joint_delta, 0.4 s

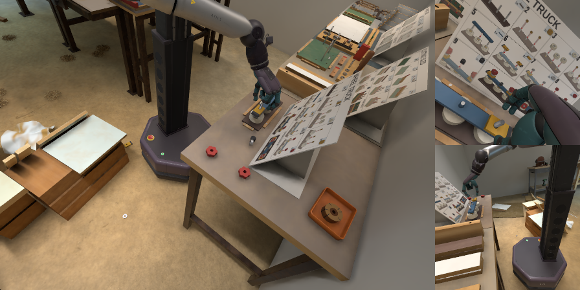R joints 66 109 62 115 -152 50 58, 481 24 927, 0 0 -100, 96 26 0, 44, tips 15 17 124, 23 76 126, 6 76 125, -10 40 63, -22 39 58. Torso joints 926. Base. Camera 790 -553 1412, -39 49 -78, 62 77 17

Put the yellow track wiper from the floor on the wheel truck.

R472333434409744239284500t500499500i500500500m500500500r500500503l500500500 B500500500
